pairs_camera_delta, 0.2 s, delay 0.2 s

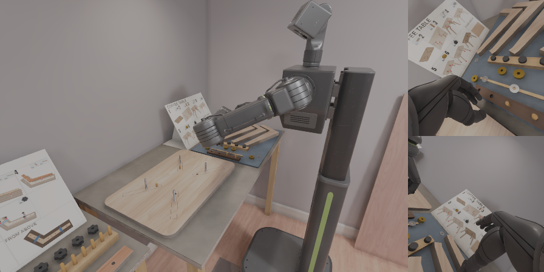R 239 -129 1361, -49 75 45, -84 -55 -1, 81, tips 13 -10 103, 18 89 104, 3 90 105, -11 90 102, -24 88 86. L 87 43 1188, 12 95 30, 51 20 -84, 18, tips 12 -24 105, 20 -55 106, 5 -55 106, -9 -34 55, -18 -33 50. Base. Camera 605, -1 -92 -39

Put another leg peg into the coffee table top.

R: position x=+0 y=+0 z=+0 rotation rx=+0.0 ry=-0.1 rz=+0.2 index index_x=+0 index_y=+0 index_z=+0 middle middle_x=+0 middle_y=+0 middle_z=+0 ring ring_x=+0 ring_y=+0 ring_z=+0 | L: position x=+49 y=+24 z=+28 rotation rx=+5.5 ry=-1.7 rz=+5.8 grip=+1 thumb thumb_x=+0 thumb_y=+0 thumb_z=+0 index index_x=+0 index_y=+0 index_z=+0 middle middle_x=+0 middle_y=+0 middle_z=+0 ring ring_x=+0 ring_y=+0 ring_z=+0 little little_x=+0 little_y=+0 little_z=+0 | base forward=+0 left=+0 turn_left=+0.0
